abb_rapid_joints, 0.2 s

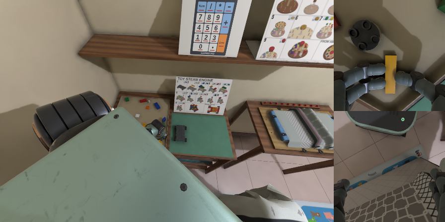R joints -29 11 64 16 -36 -23, 103 -331 697, 0 0 -100, 97 26 0, 126, tips 0 -75 146, 12 74 147, -12 74 147. L joints -14 12 82 12 -68 164, 303 320 803, 0 0 -100, 97 -25 0, 11, tips 0 16 129, 12 -13 130, -12 -12 130. Torso joints 945. Base. Head 44 56. Camera 102 49 1695, 40 39 -83, 69 -72 0
T_ROB_R: MoveAbsJ [-28.8,10.9,63.8,16.2,-35.5,-22.8], vmax, fine, tool0;
T_ROB_R: g_MoveTo 126.1;
T_ROB_R: Set_thumb [0.0,-75.0,145.6];
T_ROB_R: Set_index [11.5,73.7,146.7];
T_ROB_R: Set_middle [-11.5,73.7,146.7];
T_ROB_L: MoveAbsJ [-14.3,12.0,82.0,12.5,-67.9,163.6], vmax, fine, tool0;
T_ROB_L: g_MoveTo 11.4;
T_ROB_L: Set_thumb [0.0,15.9,128.9];
T_ROB_L: Set_index [11.5,-13.0,130.0];
T_ROB_L: Set_middle [-11.5,-12.1,130.3];
Set_torso [945.0];
Set_base [0.0,0.0,0.0];
Set_head [43.9,55.9];

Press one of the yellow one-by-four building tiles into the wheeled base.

T_ROB_R: MoveAbsJ [-28.8,10.9,63.8,16.1,-35.6,-22.8], vmax, fine, tool0;
T_ROB_R: Set_thumb [0.0,-74.9,145.6];
T_ROB_R: Set_index [11.5,73.6,146.8];
T_ROB_L: MoveAbsJ [-14.5,12.1,82.7,12.5,-68.4,163.8], vmax, fine, tool0;
T_ROB_L: g_MoveTo 0.0;
T_ROB_L: Set_thumb [0.0,9.6,125.4];
T_ROB_L: Set_index [11.5,-8.5,127.6];
T_ROB_L: Set_middle [-11.5,-7.4,127.6];
Set_base [0.0,-0.1,0.0];
Set_head [43.7,55.9];
